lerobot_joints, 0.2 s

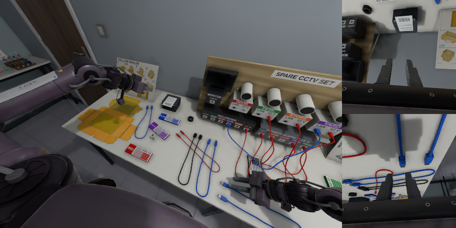R joints 31 77 -59 117 -45 10 36, 371 -180 61, 8 65 -76, -99 12 0, 24. L joints 74 93 -65 119 -46 -6 100, 554 353 313, 76 -21 -62, 26 97 0, 25. Torso joints 747. Base. Head 24 46. Camera 128 33 659, 63 28 -72, 41 -91 0
{"right_j1.pos": 30.9, "right_j2.pos": 76.7, "right_j3.pos": -58.8, "right_j4.pos": 116.9, "right_j5.pos": -45.4, "right_j6.pos": 10.2, "right_j7.pos": 36.5, "right_grip.pos": 22, "left_j1.pos": 73.7, "left_j2.pos": 92.7, "left_j3.pos": -65.3, "left_j4.pos": 118.8, "left_j5.pos": -45.9, "left_j6.pos": -5.6, "left_j7.pos": 100.5, "left_grip.pos": 23, "t1.pos": 747.0, "forward.pos": 0.0, "left.pos": 0.0, "turn_left.pos": 0.0, "pan.pos": 23.9, "tilt.pos": 46.1}

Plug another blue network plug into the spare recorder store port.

{"right_j1.pos": 30.6, "right_j2.pos": 75.6, "right_j3.pos": -59.3, "right_j4.pos": 116.5, "right_j5.pos": -45.8, "right_j6.pos": 9.8, "right_j7.pos": 34.9, "right_grip.pos": 22, "left_j1.pos": 73.7, "left_j2.pos": 92.7, "left_j3.pos": -65.3, "left_j4.pos": 118.8, "left_j5.pos": -45.9, "left_j6.pos": -5.6, "left_j7.pos": 100.5, "left_grip.pos": 23, "t1.pos": 747.0, "forward.pos": 0.2, "left.pos": 0.0, "turn_left.pos": 0.0, "pan.pos": 23.9, "tilt.pos": 46.1}
